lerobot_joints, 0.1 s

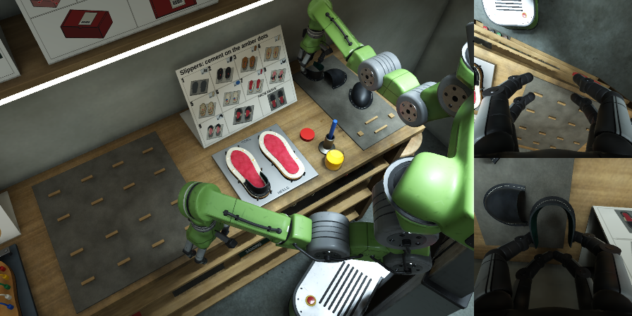R joints 24 32 39 30 44 -126 -53, 602 -430 99, 0 0 -100, 28 96 0, 53, tips 19 -34 146, 18 34 146, -18 5 147, -18 -5 147. L joints 29 -20 97 40 109 161 -9, 437 390 184, 0 0 -100, 0 100 0, 62, tips 19 39 147, 18 -39 147, -18 -39 146, -18 39 147. Torso joints 744. Base. Camera 144 650 1192, 33 -44 -84, -81 -59 0
{"right_j1.pos": 24.0, "right_j2.pos": 32.1, "right_j3.pos": 39.1, "right_j4.pos": 30.1, "right_j5.pos": 44.2, "right_j6.pos": -125.8, "right_j7.pos": -53.3, "right_grip.pos": 42, "right_thumb_x.pos": 18.6, "right_thumb_y.pos": -34.2, "right_thumb_z.pos": 146.3, "right_index_x.pos": 18.4, "right_index_y.pos": 34.4, "right_index_z.pos": 146.2, "right_middle_x.pos": -18.4, "right_middle_y.pos": 4.9, "right_middle_z.pos": 146.7, "right_ring_x.pos": -18.4, "right_ring_y.pos": -5.4, "right_ring_z.pos": 146.6, "left_j1.pos": 28.6, "left_j2.pos": -19.7, "left_j3.pos": 96.7, "left_j4.pos": 40.3, "left_j5.pos": 108.8, "left_j6.pos": 160.5, "left_j7.pos": -9.5, "left_grip.pos": 49, "left_thumb_x.pos": 18.6, "left_thumb_y.pos": 38.7, "left_thumb_z.pos": 146.7, "left_index_x.pos": 18.4, "left_index_y.pos": -39.4, "left_index_z.pos": 146.9, "left_middle_x.pos": -18.4, "left_middle_y.pos": -38.8, "left_middle_z.pos": 146.4, "left_ring_x.pos": -18.4, "left_ring_y.pos": 39.2, "left_ring_z.pos": 146.7, "t1.pos": 743.8, "forward.pos": 0.0, "left.pos": 0.0, "turn_left.pos": 0.0}

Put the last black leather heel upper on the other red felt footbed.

{"right_j1.pos": 20.8, "right_j2.pos": 22.5, "right_j3.pos": 47.7, "right_j4.pos": 36.3, "right_j5.pos": 51.2, "right_j6.pos": -135.7, "right_j7.pos": -42.9, "right_grip.pos": 30, "right_thumb_x.pos": 18.4, "right_thumb_y.pos": -19.8, "right_thumb_z.pos": 143.4, "right_index_x.pos": 18.4, "right_index_y.pos": 13.4, "right_index_z.pos": 141.2, "right_middle_x.pos": -18.4, "right_middle_y.pos": -15.2, "right_middle_z.pos": 135.9, "right_ring_x.pos": -18.4, "right_ring_y.pos": 15.3, "right_ring_z.pos": 135.9, "left_j1.pos": 28.7, "left_j2.pos": -19.8, "left_j3.pos": 95.3, "left_j4.pos": 41.6, "left_j5.pos": 109.4, "left_j6.pos": 159.9, "left_j7.pos": -8.9, "left_grip.pos": 50, "left_thumb_x.pos": 18.6, "left_thumb_y.pos": 38.8, "left_thumb_z.pos": 146.8, "left_index_x.pos": 18.4, "left_index_y.pos": -39.2, "left_index_z.pos": 147.0, "left_middle_x.pos": -18.4, "left_middle_y.pos": -38.5, "left_middle_z.pos": 146.4, "left_ring_x.pos": -18.4, "left_ring_y.pos": 39.8, "left_ring_z.pos": 146.4, "t1.pos": 749.0, "forward.pos": 0.1, "left.pos": 0.2, "turn_left.pos": 0.0}
